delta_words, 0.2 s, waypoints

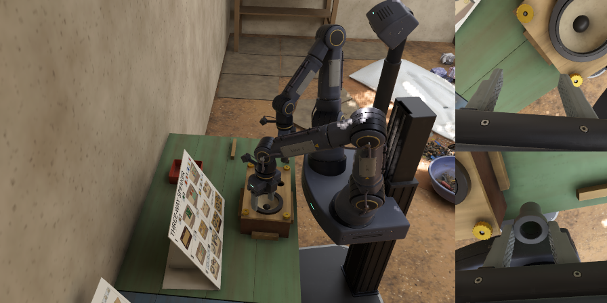R 251 1071 1378, 13 99 -4, 20 1 98, 40. L 126 1010 1017, 0 100 0, 77 0 64, 66. Base. Camera 1209, 0 61 79, 100 -1 0

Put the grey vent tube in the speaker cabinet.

R left 8 up 31 near 34 ccw 1 close 39 L right 0 B500500500
